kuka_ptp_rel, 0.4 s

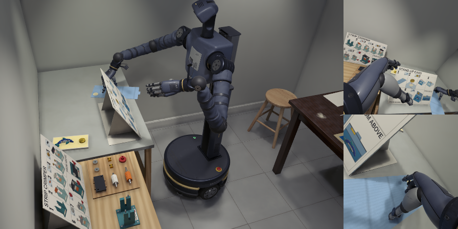R joints 29 53 -33 90 60 -55 -4, 576 -343 32, 0 -1 -100, 93 38 0, 72, tips 15 -12 123, 15 106 124, 6 44 75, -10 40 66, -21 39 60. L joints 30 41 20 122 82 -86 58, 479 264 403, 17 -86 -49, -99 -14 -10, 96, tips 15 12 123, 21 -106 124, 4 -106 125, -13 -107 122, -28 -104 102. Torso joints 699. Base. Camera 1029 1473 1257, -37 -70 -62, -90 43 5

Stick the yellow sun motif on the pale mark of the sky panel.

R: PTP_REL {A1 -1.04, A2 -1.10, A3 -0.80, A4 -2.17, A5 -0.48, A6 2.56, A7 -2.49}
R: GRIP(71.5)
L: PTP_REL {A1 0.05, A2 0.00, A3 -0.10, A4 -0.02, A5 -0.06, A6 0.03, A7 0.02}
